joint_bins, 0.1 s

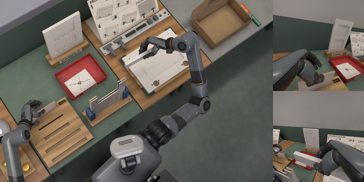R joints -17 68 60 98 -72 92 -164, 381 -440 360, 10 61 -78, 99 -12 4, 8, tips 17 33 123, 25 58 124, 6 57 124, -13 56 120. L joints 30 52 -25 97 -97 48 -153, 585 69 142, -7 -69 -72, -98 17 -7, 24, tips 17 -26 124, 25 -67 125, 6 -67 125, -14 -68 121. Torso joints 565. Base. Camera -44 216 1929, 19 -30 -94, -70 -71 8

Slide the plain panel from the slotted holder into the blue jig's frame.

128 128 128 128 128 128 128 0 128 128 128 128 128 128 128 128 128 128 128 128 125 126 126 126 127 124 125 44 128 126 128 128 130 128 128 129 128 128 130 128 128 128 128 128
